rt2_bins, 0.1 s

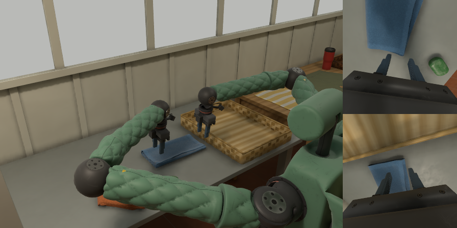R 682 -35 104, 11 0 -99, -99 5 -11, 46. L 702 224 103, 11 0 -99, -99 5 -11, 46. Base. Camera -365 925 932, 72 -53 -46, -60 -80 -2

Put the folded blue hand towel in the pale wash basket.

0 129 128 128 128 128 128 149 129 128 128 128 128 128 148 128 128 128
